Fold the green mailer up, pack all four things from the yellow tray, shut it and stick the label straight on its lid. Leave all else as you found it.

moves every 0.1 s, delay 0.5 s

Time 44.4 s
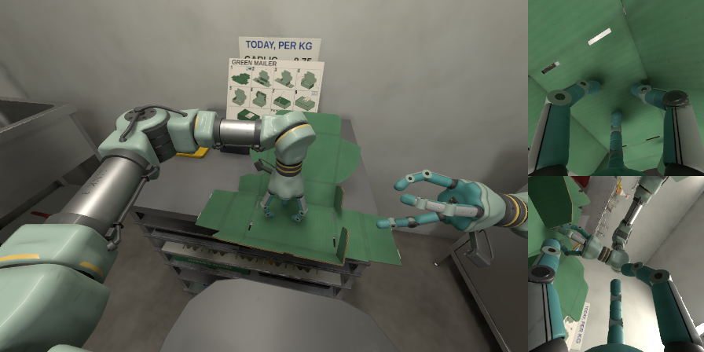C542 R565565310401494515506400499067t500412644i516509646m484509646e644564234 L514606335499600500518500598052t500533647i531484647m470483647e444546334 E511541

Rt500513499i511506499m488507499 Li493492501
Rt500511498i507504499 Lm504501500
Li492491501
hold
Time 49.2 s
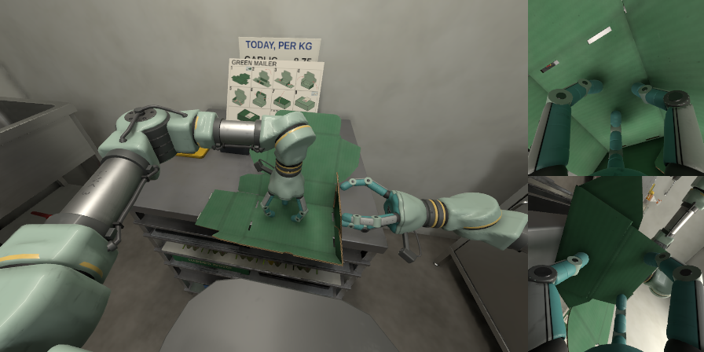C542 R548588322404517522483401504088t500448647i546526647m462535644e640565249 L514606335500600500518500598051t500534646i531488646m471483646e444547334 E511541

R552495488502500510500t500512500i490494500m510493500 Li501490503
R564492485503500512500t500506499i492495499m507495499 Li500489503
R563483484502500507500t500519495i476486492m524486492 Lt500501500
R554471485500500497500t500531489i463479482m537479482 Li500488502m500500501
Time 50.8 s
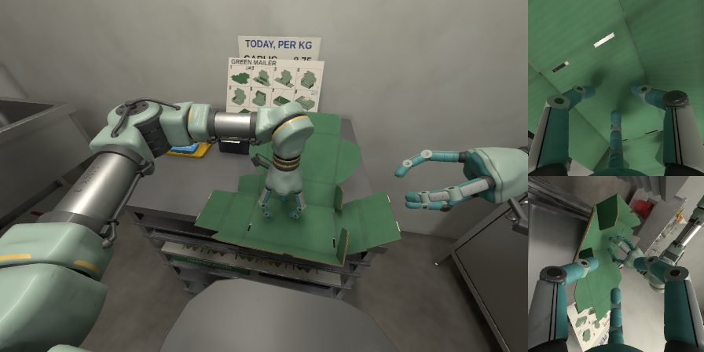C542 R568564314420558517443418513059t500463647i533519646m468518647e643548239 L511600334500600500518500598055t500533647i528472649m471483648e442543332 E511541

R448529515493500466500 L440487521
R452537515493500466500 L441489524
R459543512494500470500 L440490525
R469548509496500477500 L441490525
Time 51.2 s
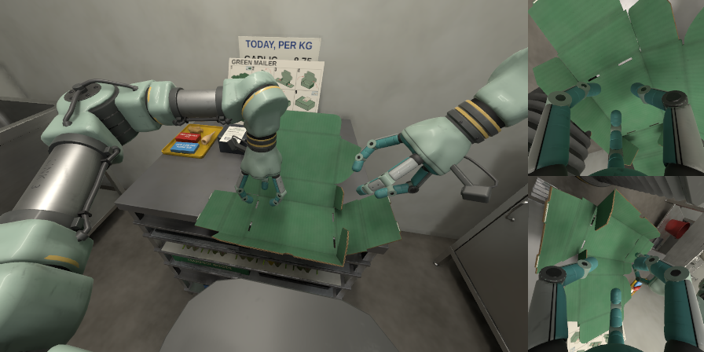C542 R549564319448585511417447518060t500462647i533519646m468518647e632531262 L497588334500600500518499598049t500533647i528483647m472484647e429535330 E511541

R480551505498500486500 L451492520
R490553502 L470494512
R496553500e490529517 L487497505
R500554499
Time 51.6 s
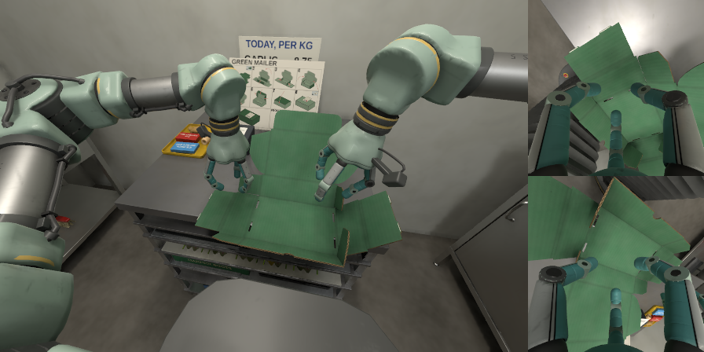C542 R534573324483599503404483522060t500462647i533519646m468518647e608516284 L478584341500600500518500598049t500533647i528483646m472484647e413531323 E511541

R500547499
R500536499
R500525498
R500518498
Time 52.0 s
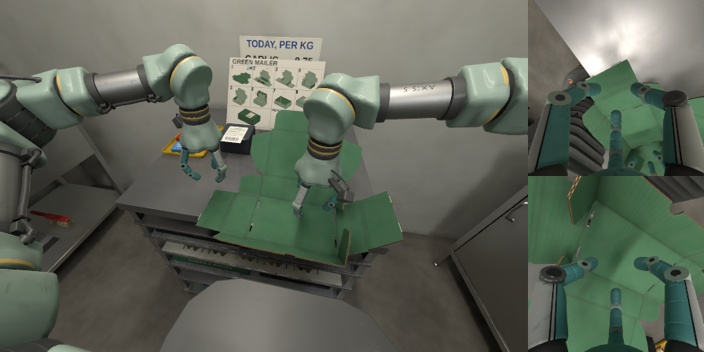C542 R528590326500600500402500522060t500462647i533519646m468518647e592517296 L464582347501600500518500598049t500533647i528483646m472484647e402530317 E511541

R501513498
R501511498m499501500
Rt500501500
Ri500500501
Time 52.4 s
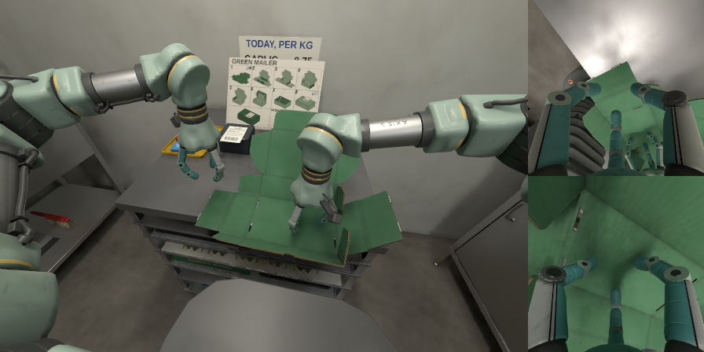C542 R528605326500600500402500522060t500462647i533519646m468518647e590526300 L463582348500600500518500598049t500533647i528483646m472484647e401530316 E511541

Rm499502501
hold
Ri500500502
hold
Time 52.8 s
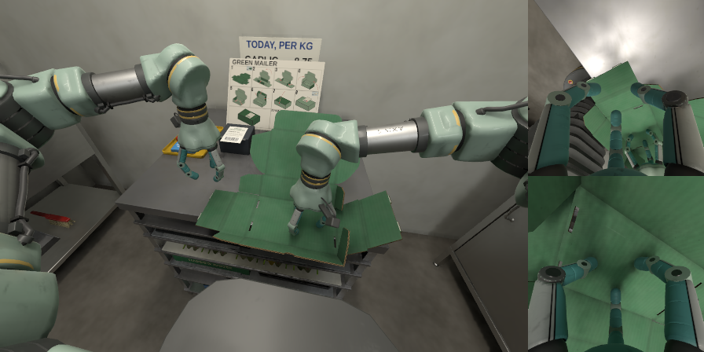C542 R528606327500600501402500522060t500461647i533519646m468518646e591528301 L463582348500600500518500598049t500533647i528483646m472484647e401530317 E511541

hold
Rt500502500m498503501 L502499500
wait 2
Rm498503502
Ri500501503m498504502
Rt500502501
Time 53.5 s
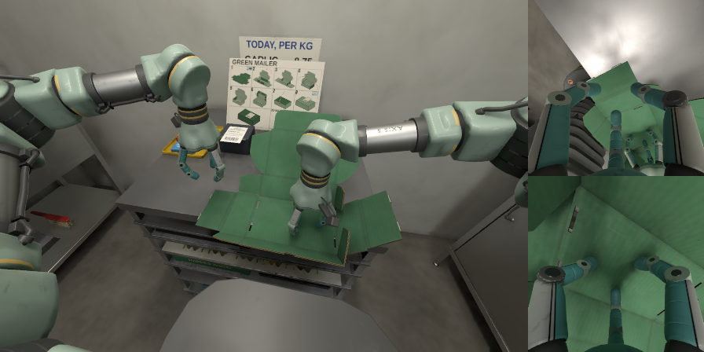C542 R527606327500600500402500522060t500461646i533519646m468518646e590529301 L463582348500600500518500598049t500533647i528483646m472484647e401530317 E511541

Lt500512500i491505500m508505500
Ri500501502 Lt500530500i492505502m509505502
Rt500502500 L501499500t500525501i492505502m509505502
Rm497505501 Lt500527497i492505501m509505501
Lt500529492i490506500m511506499
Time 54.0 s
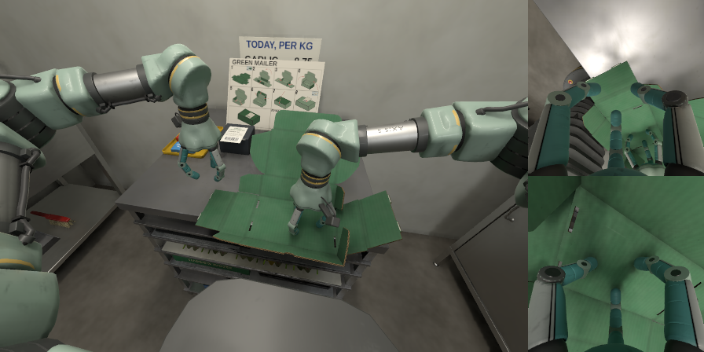C542 R527606327499600500402499522059t500462646i533519646m468518646e591529301 L464582348500600500518500598049t500533647i528483646m472484647e401530318 E511541

Lt500528491i489507499m512507498
Lt500520493i490506498
Lt500512496
Lt500509497
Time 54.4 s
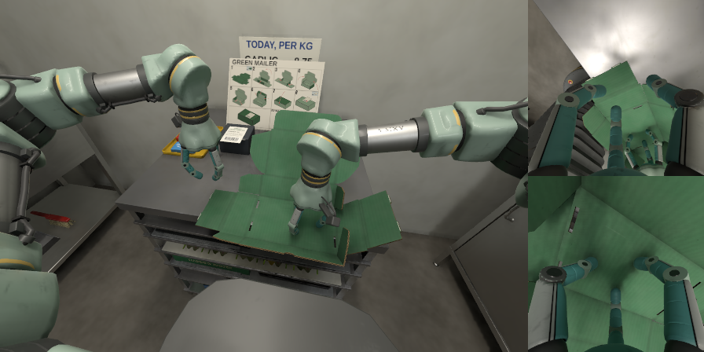C542 R527606327499600500402499522059t500462647i533519647m468518647e591529301 L464582348500600500518500598055t500559648i521488648m480489649e401530318 E511541

Ri501501501 Lt500508497
Rm497506501 L501499499t500508497
Lt500508496
Lt500508496
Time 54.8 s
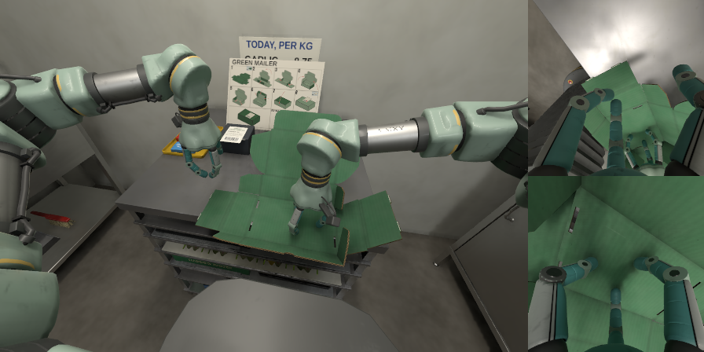C542 R527606327499600500402499522059t500462647i533519647m468518647e591529301 L464582348500600500518500598057t500590639i509495647m492495647e401530318 E511541

Rm496506501 Lt500508495
Rt500502499 Lt500508494
L503498499495498496500t500509493
L509497497485493489500t500508493
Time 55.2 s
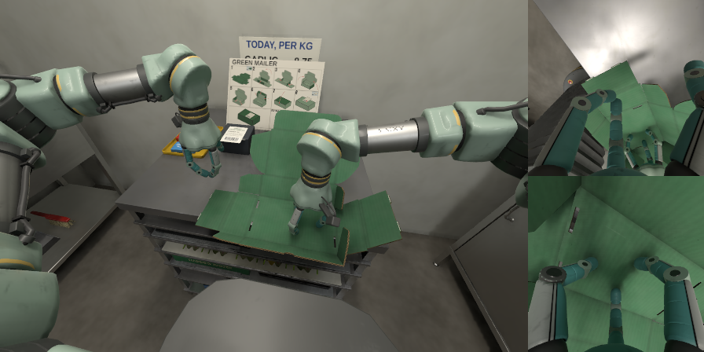C542 R528606327499600500402499522059t500462647i533519647m468519646e591529301 L464582348500600500518500598062t500601635i507496647m493496647e401530318 E511541

Rt500501500m497505502 L514496496476489482500
Rm498504502 L516495496470486477500t500501499
Rt500500501 L515494498469485475500
Rm499503502 L513493501468485475500
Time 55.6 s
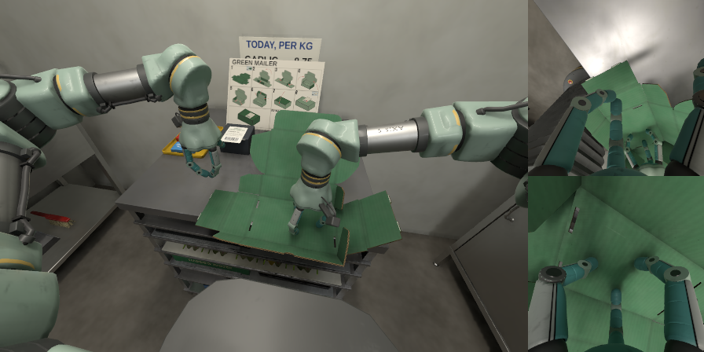C542 R527606327499600500402499522060t500462646i533519646m467519646e591529301 L464582348500600500518500598069t500611628i507496647m493496647e401530318 E511541

Rm499502502 L511494504468484475500
Ri502502502 L508495507468484475500
L506496510468484475500
Rt500499500m500501501 L503498512468485475500
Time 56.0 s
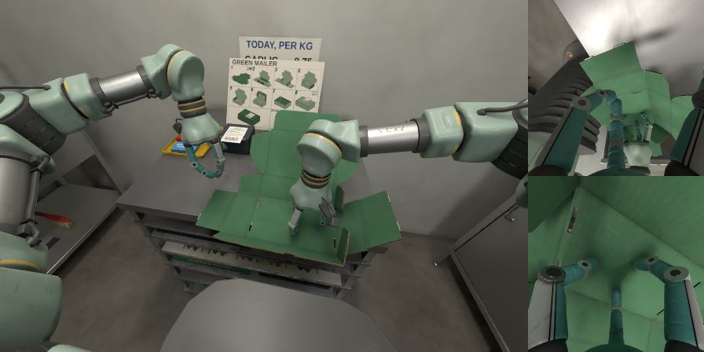C542 R527606327499600501402499522060t500463646i533518646m466521646e591529301 L468581346520595476508522597073t500617623i507496647m493496647e401535319 E511541

L501500513468485475500
Rm500501501 L499502515468485475500
Ri502503501m500501501 L497505516468484475500
Ri502504502m500500501 L496506517467484475500
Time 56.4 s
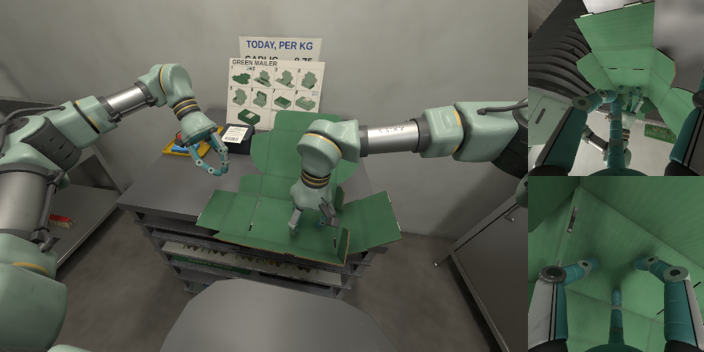C542 R527606327499600501402499522060t500463647i533518646m466521647e591529301 L473578347550572452503554584073t500616623i507496647m493496647e401545320 E511541

Rm501500501 L499509515470486477500
L508511510476489482500
Rt500499501i502505502 L520512504484492488500
Rm501500501 L532511497491495493500
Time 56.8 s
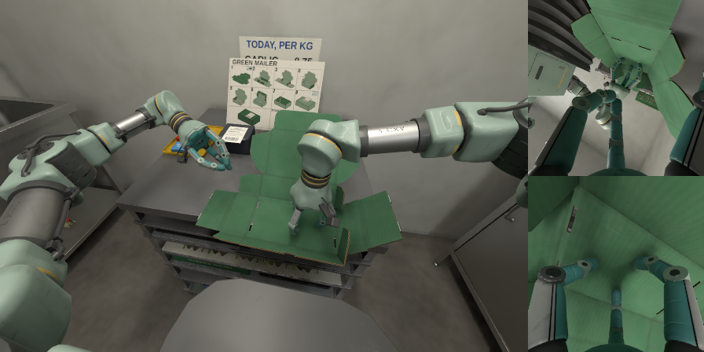C542 R527606327499600501402499522060t500462646i533518646m466520647e591529301 L474577351574535443509579561073t500616623i507496647m493496647e401557320 E511541

Rm501499501 L530504487
Ri502505502m502499501 L517493477
Ri502506502 L505483468500498500500
Rm502498501 L502478462500496500500
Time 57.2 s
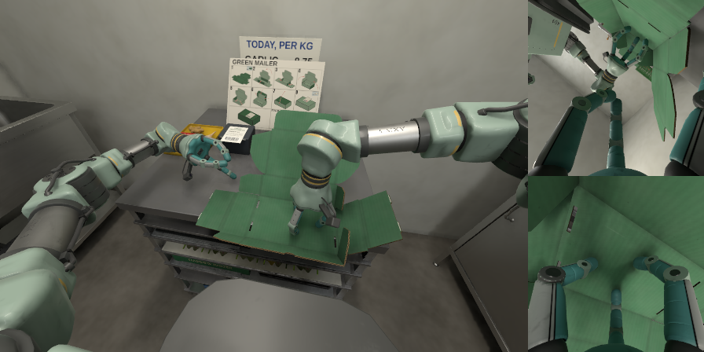C542 R527606327499600501402499522060t500462646i533518646m466520647e591529301 L475579356586499450523590536073t500616623i507496647m493496647e402571319 E511541

L510477461499495502500
L523477464497493504500
L536480472495491506500
Ri503507502m503498501 L547485481493488507500t500499500
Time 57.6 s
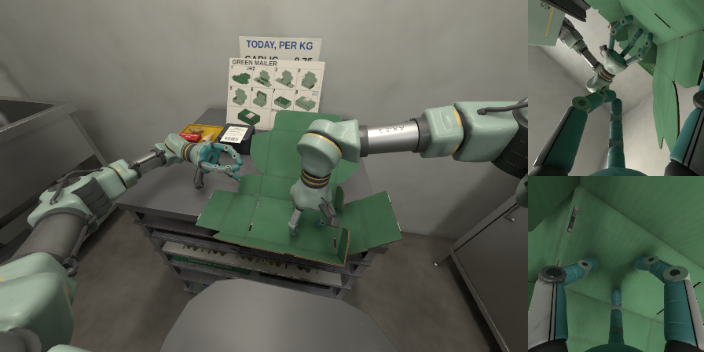C542 R527606326499600501402499522060t500463647i533518646m466520647e591529301 L482580351588492453526591532073t500617623i507496647m493496647e402577317 E511541

Rm503497500 L553492491492486506500t500500501
L555500502492484506500t500501500
L553508512491484505500
Rt500498501i503508502m504497500 L548515521491483505500t500499501
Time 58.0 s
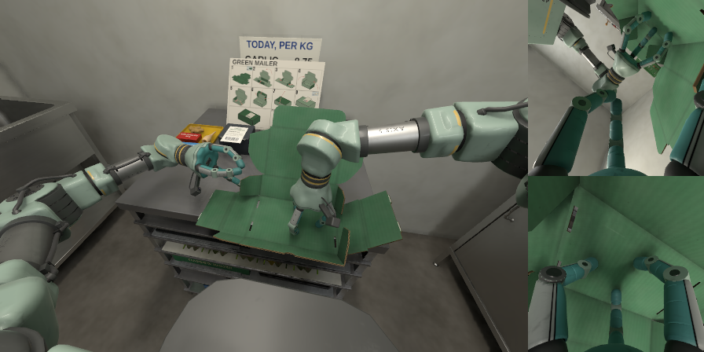C542 R527606327499600501402499522060t500462647i533518646m466520647e591529301 L486573340591494458521592533073t500617622i507496647m493496647e391575310 E511541

Rm504496500 L538517521492485504500t500499502
L523511515t500499501
L503501502499498500500
Ri503508502m504496500 L484490488504507498500
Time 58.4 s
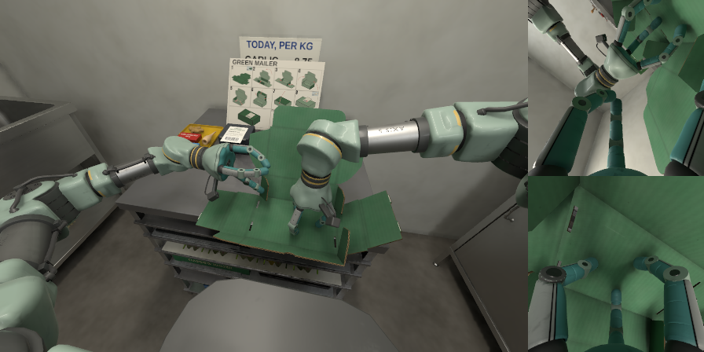C542 R527606327499600501402499522060t500462647i533518646m466520647e591529301 L502571338596498473510596527073t500617622i507496647m493496647e391574310 E511541

L466482479507513496500t500501499
Ri503508502 L453480476509515495500t500501499
L446482478507512496500
Rt500497501i503509502m502498500 L442484481
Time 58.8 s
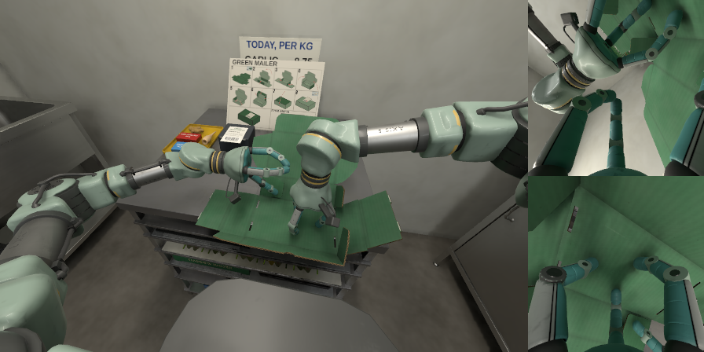C542 R527606327499600501402499522059t500463647i533518646m467519647e591529301 L513576344599501487502598520072t500616624i507496647m493496647e396575314 E511541

L442486481502504499500e464484468
L443489477e462481463
Ri504509502m502499500 L445492472t500499501
Rt500496501 L448495466
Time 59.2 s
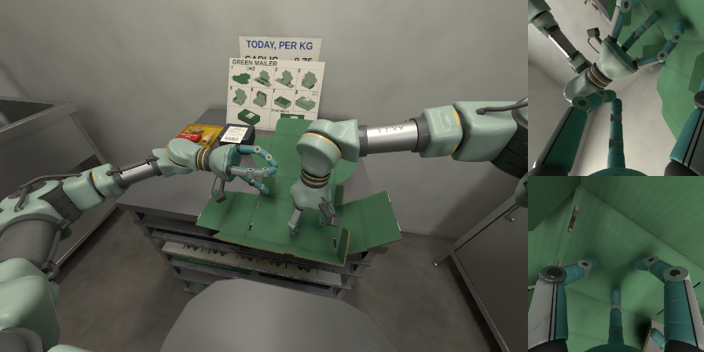C542 R527606327499600501402499522058t500463647i533518646m468518647e591529301 L503571338597498475509596526073t500617622i507496647m493496647e392574310 E511541

L458497469
Rm501499500 L474498479
Rt500496500 Lt500501499
Ri504510502m501500500
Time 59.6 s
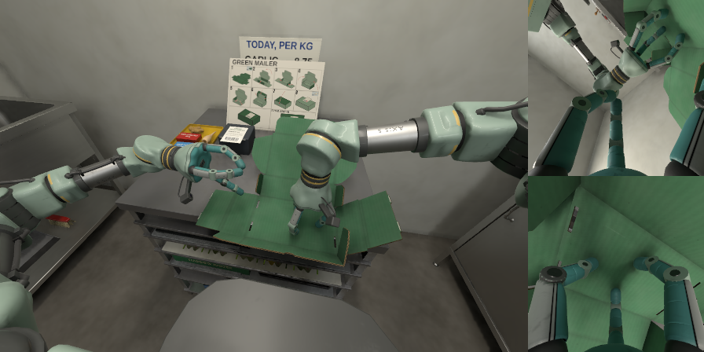C542 R527606327499600500402499522058t500463647i533518646m468518647e591529301 L484567331595498470511595528073t500617622i507496647m493496647e380569300 E511541

hold
Rt500496501i504510502 L501499499
L500500497499499500500t500499501
L493504488493494498500
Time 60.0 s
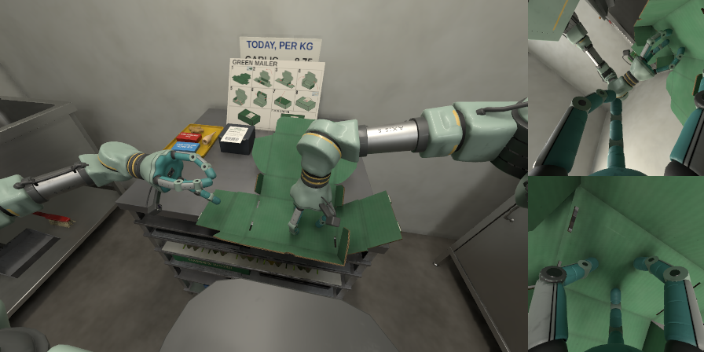C542 R528606327500600500402499522058t500463647i533518646m468518646e591529302 L471566323595497470511595528073t500616623i507496647m493496647e370564288 E511541

Rm500500501 L486509477487488497500
Rm500501501 L485519470482482496500t500500499
L489527469480480495500t500501499
L499532472481482496500
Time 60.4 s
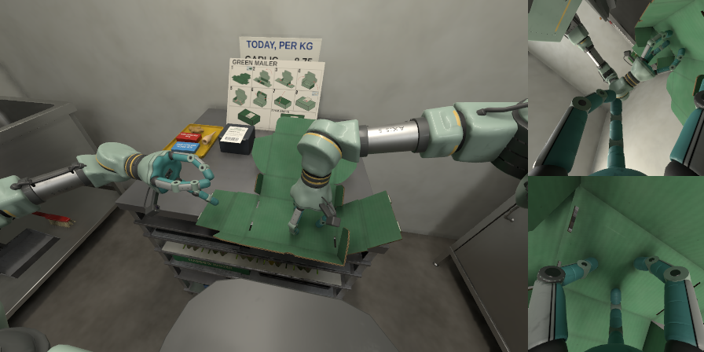C542 R528606327499600500402499522059t500462646i533519646m468518646e591529301 L471566322595497470511595528073t500617622i507496647m493496647e369564287 E511541

Ri505511502 L509531476484485497500t500503497
Rt500495502 L522525481489490498500
L529516487494495499500
L525501503497500500500
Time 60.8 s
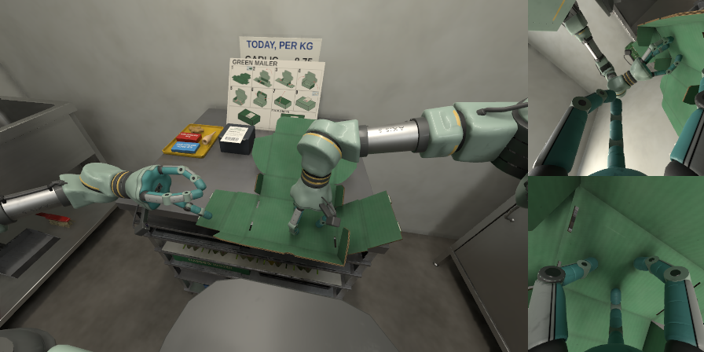C542 R528606327499600500402499522059t500462646i533519646m468518646e591529301 L467570316598491484512598516071t500614625i507496647m493496647e364561277 E511541

Rm499501501 L516487519499503501500
L513477530500508501500
L518473533500512501500
L529474529501514503500
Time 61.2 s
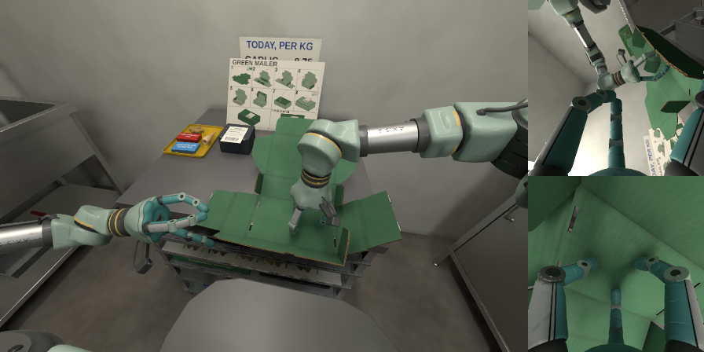C542 R528606327499600500402499522059t500463646i533519646m468519646e591529302 L470579309599485502515599502073t500617622i507496647m493496647e361558269 E511541

Rm499502501 L539477522501515505500
Rt500494501 L547482511501516506500t500499501e534508555
L552489500501517506500e537504555
L551498489501517506500t500498502
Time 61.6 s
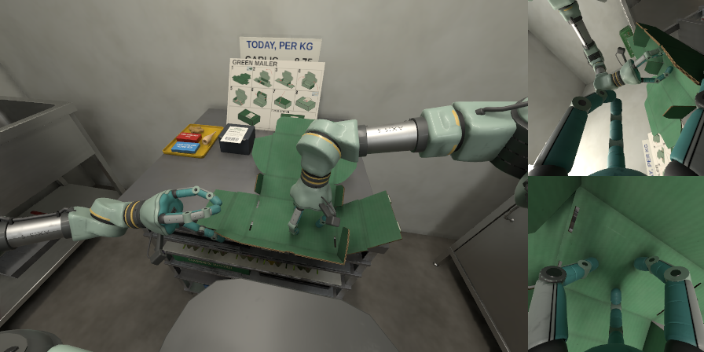C542 R528606327500600500402500522059t500463647i533519646m468519646e591529302 L476576315599486497514599500073t500617622i507496647m493496647e364563275 E511541

Ri504506503m498503502 L547506480502517506500
Ri503505503 L539515472502516505500t500499502
Ri502503503 L531520469502515504500t500499502
Ri502502502 L520517476501511503500
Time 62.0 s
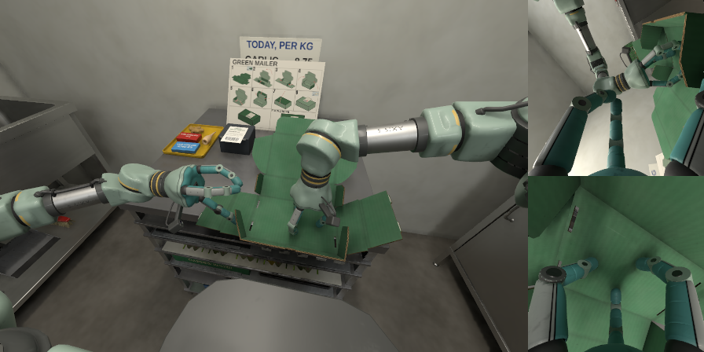C542 R528606327500600500402500522061t500462647i534522646m468518646e591529301 L487570321598491480509600499073t500617622i507496647m493496647e372567290 E511541

Ri502501502m497504501 L509508488500505501500t500499500
Rt500497501i501501502 L494493507499496499500t500501498
Rt500498501i501500502 L481481524498489497500t500503497
Ri501499502 L467475536498486496500t500505495
